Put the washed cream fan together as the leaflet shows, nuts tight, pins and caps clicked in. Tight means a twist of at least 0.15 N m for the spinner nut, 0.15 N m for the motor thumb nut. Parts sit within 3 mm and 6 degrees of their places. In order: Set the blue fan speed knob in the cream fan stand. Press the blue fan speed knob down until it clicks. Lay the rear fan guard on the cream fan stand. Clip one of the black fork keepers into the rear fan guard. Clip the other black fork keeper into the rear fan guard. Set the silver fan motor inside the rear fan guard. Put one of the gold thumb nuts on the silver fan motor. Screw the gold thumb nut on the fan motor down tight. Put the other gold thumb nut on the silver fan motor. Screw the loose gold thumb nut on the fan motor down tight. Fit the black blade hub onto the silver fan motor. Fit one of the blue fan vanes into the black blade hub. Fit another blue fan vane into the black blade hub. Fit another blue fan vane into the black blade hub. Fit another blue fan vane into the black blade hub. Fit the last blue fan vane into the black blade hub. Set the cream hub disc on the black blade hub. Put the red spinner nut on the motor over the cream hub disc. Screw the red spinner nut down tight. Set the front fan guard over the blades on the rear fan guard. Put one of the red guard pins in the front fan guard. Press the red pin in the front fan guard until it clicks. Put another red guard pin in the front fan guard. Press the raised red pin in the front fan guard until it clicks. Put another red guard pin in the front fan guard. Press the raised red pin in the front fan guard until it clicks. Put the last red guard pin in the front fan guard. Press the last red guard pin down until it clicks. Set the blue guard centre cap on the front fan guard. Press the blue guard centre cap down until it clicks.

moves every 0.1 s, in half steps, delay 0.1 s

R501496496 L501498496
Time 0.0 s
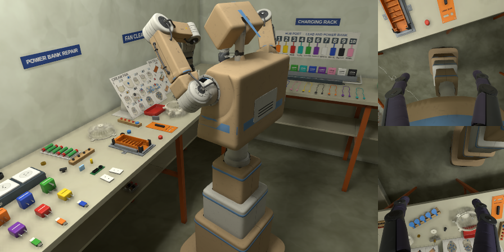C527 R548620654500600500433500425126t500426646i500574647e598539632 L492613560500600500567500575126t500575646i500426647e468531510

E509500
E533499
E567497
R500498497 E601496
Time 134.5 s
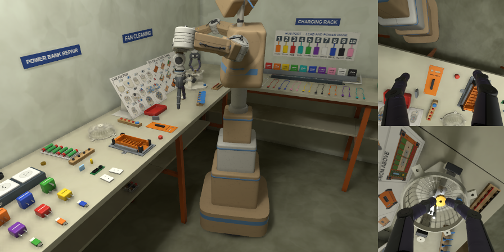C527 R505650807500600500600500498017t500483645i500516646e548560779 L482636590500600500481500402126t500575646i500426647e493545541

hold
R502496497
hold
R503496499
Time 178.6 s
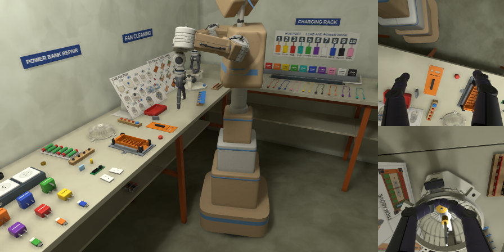C527 R505656810499600500582501443000t500490645i500504643e545568777 L482636590500600500481500402126t500575646i500426647e493545541

R503486495t500492502i500513504
R505484496i500514504
R505484496i500511503
R505486496500498500500t500493500i500507500
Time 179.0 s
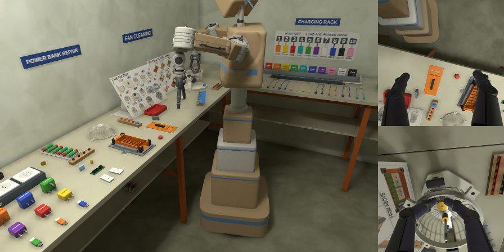C527 R505654810499600500582501443013t500483647i500513647e545567777 L482636590500600500481500402126t500575646i500426647e493545541

R502490492500484500500t500492499i500505499
R501494491500468500500t500496499
R498496487500458500500t500500499
R498496487500458500500
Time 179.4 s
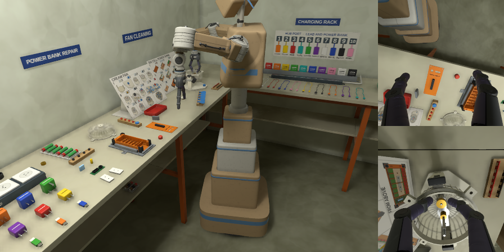C527 R505652809499600500588500452030t500475647i500522647e546566777 L482636590500600500481500402126t500575646i500426647e493545541

R498496487501456498500
R498496487501458498500
R499498486500458500500
R500498488500462500500
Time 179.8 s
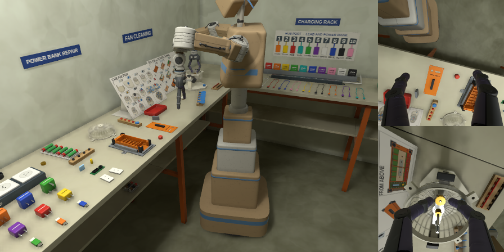C527 R504652807500600500598500482030t500477646i500523647e545565777 L482636590500600500481500402126t500575646i500426647e493545541

R502496492500476500500
hold
hold
R502498497500500500500
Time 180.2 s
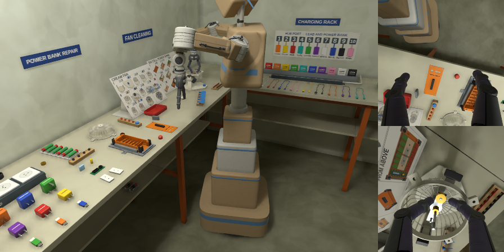C527 R503653806500600500600500500030t500477646i500523647e545564777 L482636590500600500481500402126t500575646i500426647e493545541

hold
R502496497
hold
hold
R504500498
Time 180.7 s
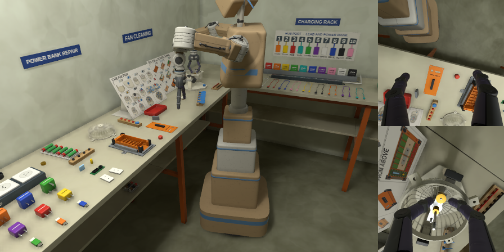C527 R503653806501600500600499500030t500477646i500523647e545564777 L482636590500600500481500402126t500575646i500426647e493545541

R504504498502502501500
R502508497502504501500
R503508495
R503506495499504502500
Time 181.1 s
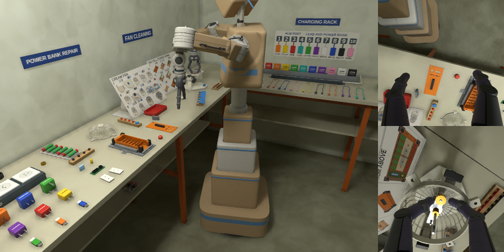C527 R503654806500600500600500498030t500477646i500523647e545565777 L482636590500600500481500402126t500575646i500426647e493545541

R502506497t500506500i500494500
hold
Rt500506500i500494500
Rt500506500i500494500
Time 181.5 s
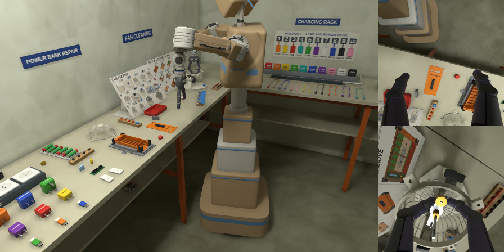C527 R503656806500600500600500497021t500481646i500519647e545566777 L482636590500600500481500402126t500575646i500426647e493545541

Rt500507497i500490496
Rt500519491i500472486
Rt500528484i500459474
Rt500529484i500459474
Rt500530483i500457472
R505496496
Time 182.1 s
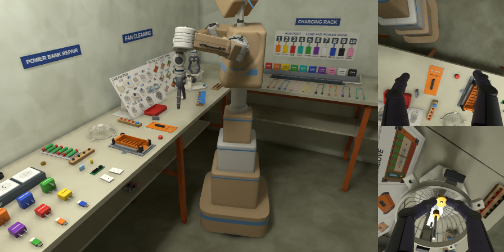C527 R503656806500600500600500497015t500485645i500517646e545566777 L482636590500600500481500402126t500575646i500426647e493545541

Ri500457471
hold
R502496497
hold
hold
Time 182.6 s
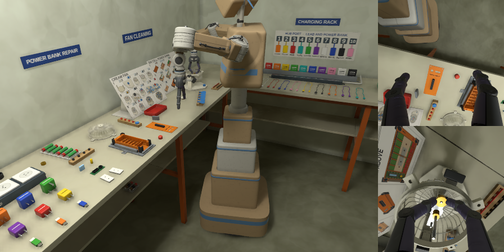C527 R503656806500600500600500497015t500485645i500516646e545566777 L482636590500600500481500402126t500575646i500426647e493545541

hold
hold
hold
R503494495
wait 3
R504496498500510500500
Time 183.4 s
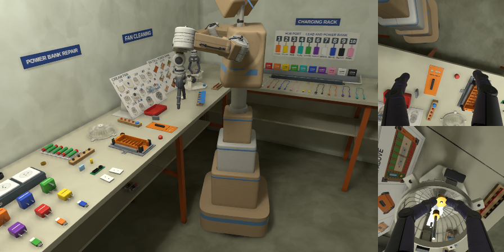C527 R503656806500600500600500497015t500485645i500516646e545566777 L482636590500600500481500402126t500575646i500426647e493545541

R504496498500520500500
R505496496500526500500
R503496495501524498500
R503496495501514498500
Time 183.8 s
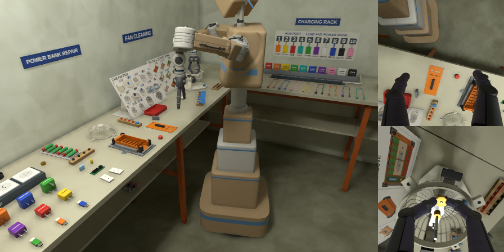C527 R503656806500600500599500485015t500485645i500516646e545567777 L482636590500600500481500402126t500575646i500426647e493545541

R502496497500506500500
R504496498
hold
R505496496502502501500
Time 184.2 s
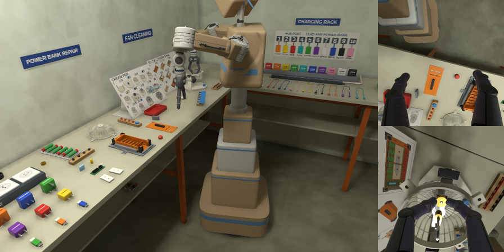C527 R503656806500600500598500479015t500485645i500516646e545567777 L482636590500600500481500402126t500575646i500426647e493545541

R505496496502510501500
R504496498500518500500
R502498497500522500500
R503498495500520500500
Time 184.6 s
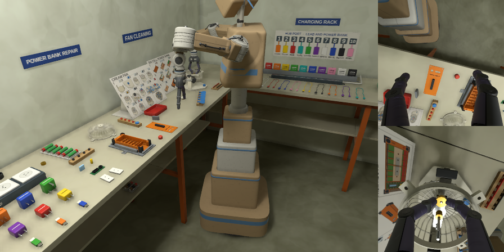C527 R503656806500600500596500473015t500485645i500516646e545567777 L482636590500600500481500402126t500575646i500426647e493545541

R503498495500514500500
hold
hold
R503498495500508500500
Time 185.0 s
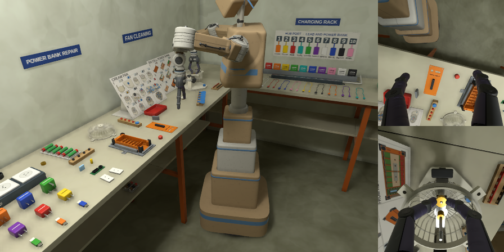C527 R503656806500600500593500464015t500484645i500516646e545567777 L482636590500600500481500402126t500575646i500426647e493545541

R503498495500514500500
R504498498500512500500
hold
hold
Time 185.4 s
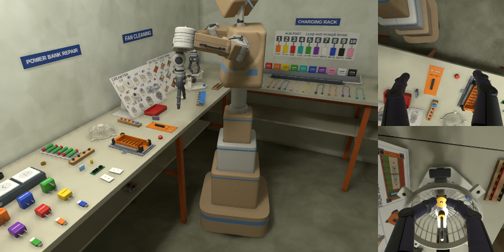C527 R503656806500600500591500459015t500485645i500516646e545568777 L482636590500600500481500402126t500575646i500426647e493545541

Rt500523488i500466481
R503496495t500508497i500487496
Rt500499500i500501500
Rt500497500i500503500
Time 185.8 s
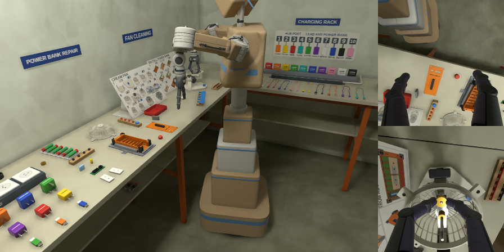C527 R503656806500600500591500458016t500484646i500517646e545568777 L482636590500600500481500402126t500575646i500426647e493545541

Rt500496500i500505500
Rt500494500i500505500
hold
Rt500497500i500502500
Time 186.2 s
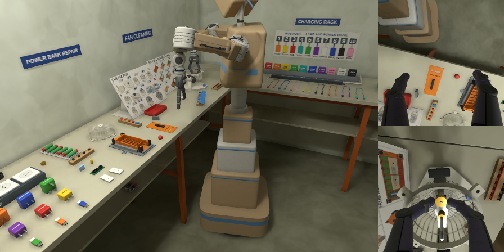C527 R503656806500600500591500458025t500479646i500521646e545568777 L482636590500600500481500402126t500575646i500426647e493545541

R504496498
hold
R502492497
R503470495
R502446492502504501500t500499500i500502500
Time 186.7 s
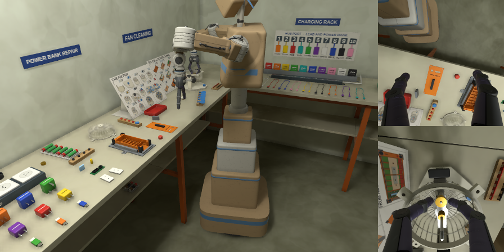C527 R503656806500600500591500458030t500476646i500523647e545568777 L482636590500600500481500402126t500575646i500426647e493545541

R501422478502516501500e518450508
R499412458500528500500i500501500e520438505
R498426436498544499500e513448501
R497452422498556499500e510462499
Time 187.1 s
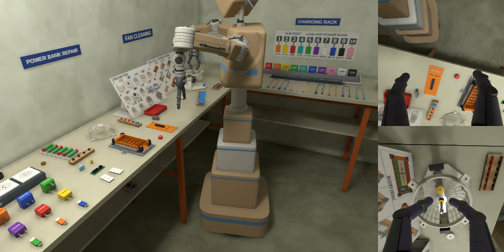C527 R503643802499600501586501448032t500475646i500524647e550558779 L482636590500600500481500402126t500575646i500426647e493545541

R495484416498562499500e501484498
R496508419498560499500e498500499
R498524441498544499500
R498528464498526499500
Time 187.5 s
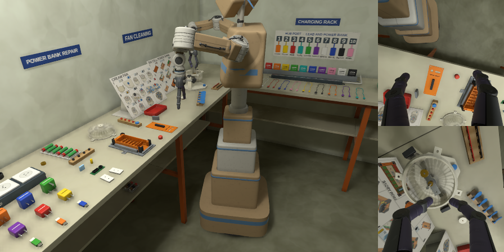C527 R501638787500600501558501418032t500475646i500524647e552554780 L482636590500600500481500402126t500575646i500426647e493545542

R501520482
hold
R502498497499500502500
hold
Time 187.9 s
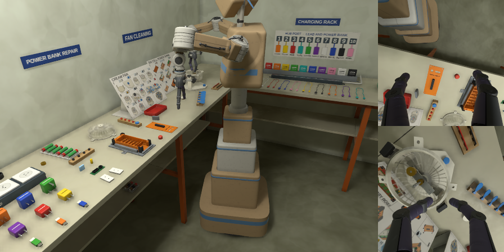C527 R501643782500600501548500412032t500475646i500524647e551556779 L482636590500600500481500402126t500575646i500426647e493545541

hold
B500505504
B499514510
B498524517
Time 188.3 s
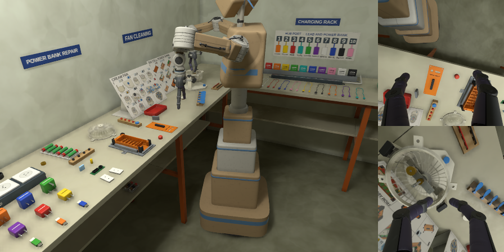C527 R500643781500600500548500412032t500475646i500524647e551556779 L483636589500600500482500402126t500575646i500426647e493545540

B497533525
B497542532
B496550538
B495557543
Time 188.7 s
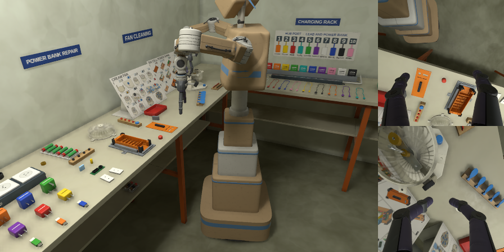C527 R492643766500600500553500415032t500475646i500524647e540556764 L485636573500600500487500401126t500575646i500426647e499546521

B494563547
B494567550
B493570553
B493571554
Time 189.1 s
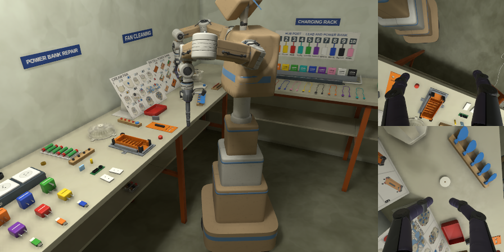C527 R473643725500600500565500424032t500475646i500524647e523556733 L494636533500600500501500400126t500575646i500426647e514545488

B493571554
B493569552
B493566549
B494562546
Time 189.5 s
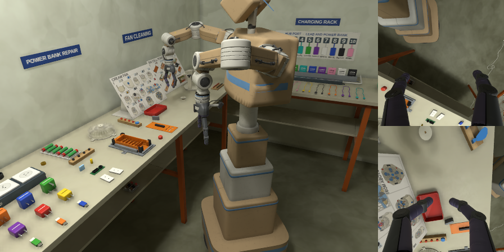C527 R460642684500600500575500433032t500475646i500524647e508556695 L508636497500600500515500401126t500575646i500426647e537545451

B495557543
B496549537
B496541531
B497531523
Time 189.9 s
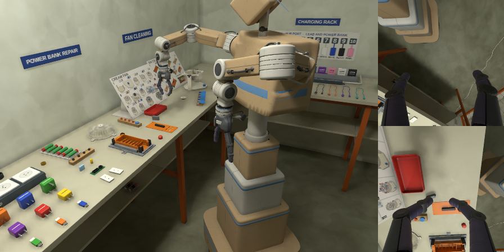C527 R455642645500600500583500444032t500475646i500524647e500556663 L526636465500600500528500404126t500575646i500426647e559545425

B498522516
B499512509
B501504504
B504499503
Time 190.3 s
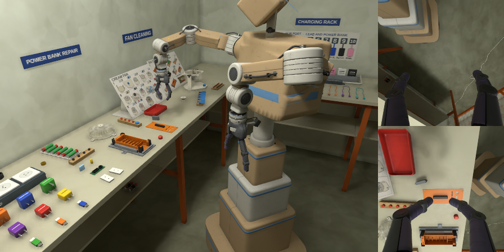C527 R454642625500600500586501449032t500475646i500524647e498556649 L536636450500600500534500406126t500575646i500426647e569545415

R501498502 B508496505
B513495508
B517494512
B521493515
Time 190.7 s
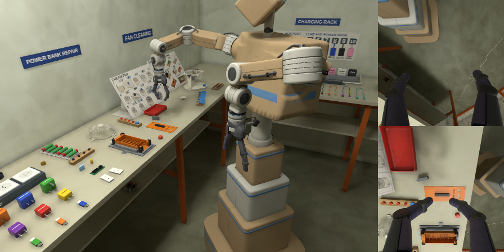C527 R449642623500600500587500450032t500475646i500524647e493556648 L534636450500600500535500406126t500575646i500426647e568545414

B525491517
B528490520
B531490523
B535489525
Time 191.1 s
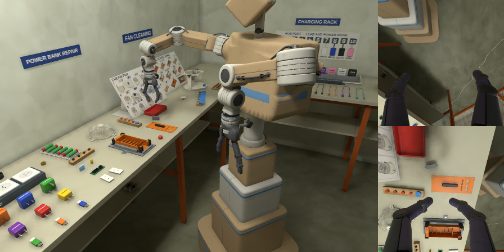C527 R435643616500600500589500455032t500475646i500524647e478556643 L528636447500600500540500408126t500575646i500426647e564545413

B538488527
B540487529
B543486531
B545486532
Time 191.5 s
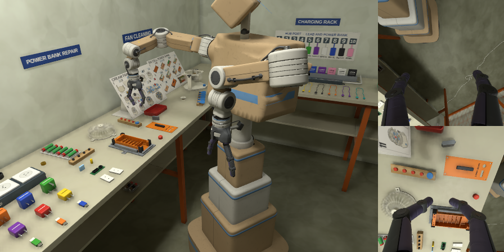C527 R413643603500600500592500462032t500475646i500524647e454556633 L520636442500600500547500412126t500575646i500426647e558545411

B546486533
B547486534
B547485535
B549485535
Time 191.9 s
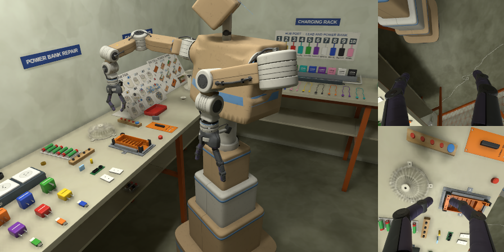C527 R392643588500600500595500469032t500475646i500524647e427556619 L511636436500600500554500416126t500575646i500426647e551545408

B548485534
B548485534
B547485534
B546486533
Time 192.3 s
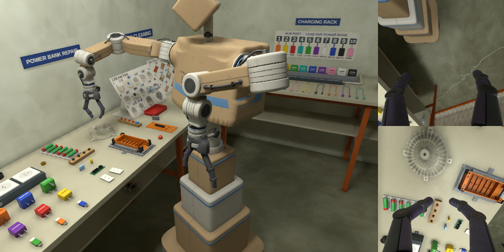C527 R365643565500600500598500480032t500475646i500524647e399556602 L500636427500600500563500422126t500575646i500426647e544545404

B544487532
B541487530
B539487528
B536489526
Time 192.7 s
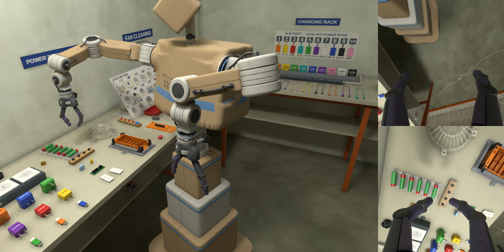C527 R345643543500600500599500489032t500475646i500524647e376556583 L492636418500600500570500429126t500575646i500426647e538545399

B533490524
B530490522
B527491519
B523493516
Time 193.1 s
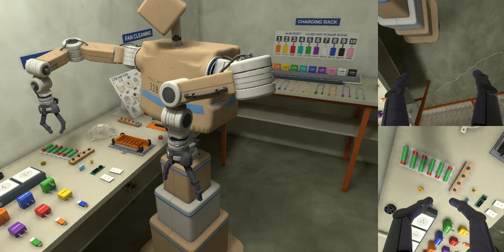C527 R331643525500600500600500496032t500475646i500524647e359556568 L486636411500600500575500434126t500575646i500426647e533545395

B518494513
B514495511
B510496508
B506498504
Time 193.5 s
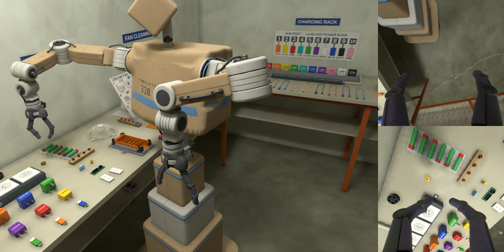C527 R323643514500600500600500500032t500475646i500524647e349556558 L483636407500600500577500437126t500575646i500426647e531545393

hold
hold
hold
hold
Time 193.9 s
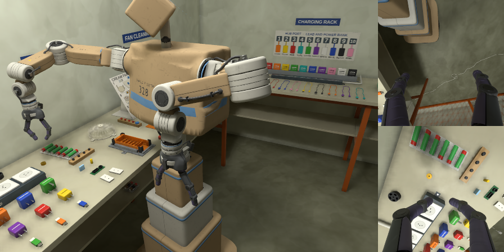C527 R321643512500600500600500501032t500475646i500524647e347556556 L483636406500600500578500437126t500575646i500426647e530545393

hold
R494516508500510500500
R485536515500522500500
R477558523500532500500
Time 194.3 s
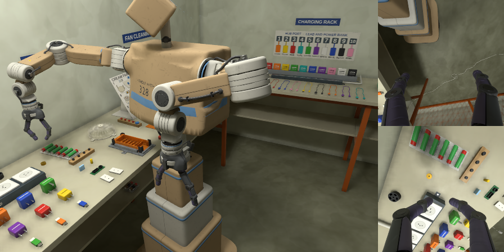C527 R321644513500600500600500499032t500475646i500524647e347557556 L483636406500600500578500437126t500575646i500426647e530545393

R471570527500540500500
R467576531500544502500
R469572529500542502500
R475558523500534502500
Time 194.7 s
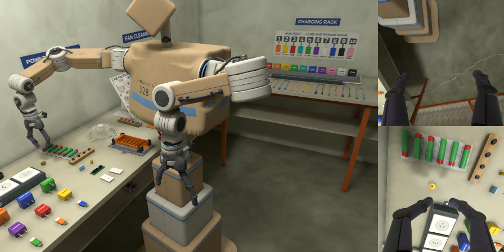C527 R315658518501600500596500472032t500475646i500524647e347564554 L483636406500600500578500437126t500575646i500426647e530545393

R483540515500524502500
R494520508498512502500
hold
R502496502
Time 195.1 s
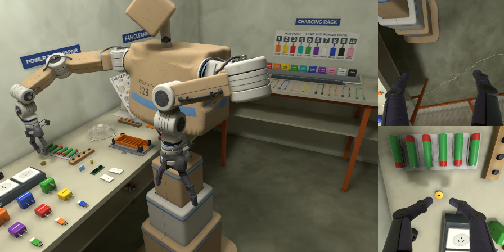C527 R311668521501600501589500455032t500475646i500524647e347570552 L483636406500600500578500437126t500575646i500426647e530545393

hold
hold
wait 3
R502496498
hold
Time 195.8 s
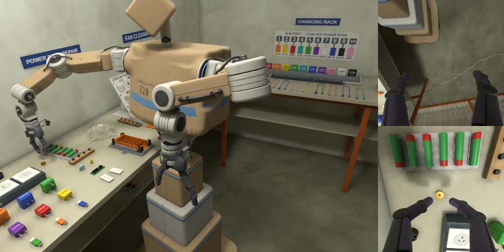C527 R310668522500600500589500455032t500475646i500524647e347570552 L483636406500600500578500437126t500575646i500426647e530545393

hold
R504496502
hold
R500506500
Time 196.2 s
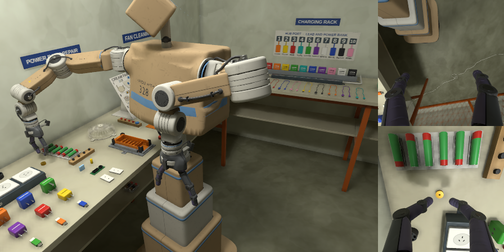C527 R310668521500600500589500455032t500475646i500524647e347570552 L483636406500600500578500437126t500575646i500426647e530545393

R496522494
R494538492502502500500
R496546494
R498546498
